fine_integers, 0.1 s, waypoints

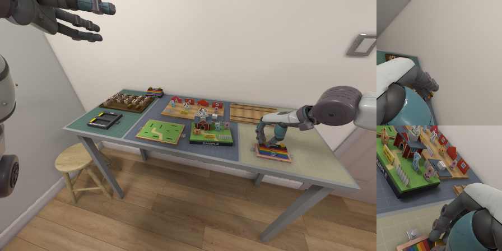R 704 -250 47, -1 0 -100, 83 55 -1, 8, tips 21 44 153, 34 70 153, 8 76 154. L 656 300 446, 76 -62 -21, -54 -77 33, 119, tips 21 14 152, 30 -130 154, 6 -130 154. Base. Camera 249 12 454, 78 11 -62, 14 -99 0
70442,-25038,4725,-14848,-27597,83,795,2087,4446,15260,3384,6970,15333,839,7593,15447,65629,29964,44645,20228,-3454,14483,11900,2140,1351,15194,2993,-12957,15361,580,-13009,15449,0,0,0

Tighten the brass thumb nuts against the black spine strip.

70485,-25158,4552,-14783,-27611,136,0,2941,6361,14621,3250,6556,15186,780,6258,14866,65687,29955,44602,20236,-3450,14475,11900,2134,1349,15194,2994,-12955,15362,580,-13005,15450,-2,-26,-1
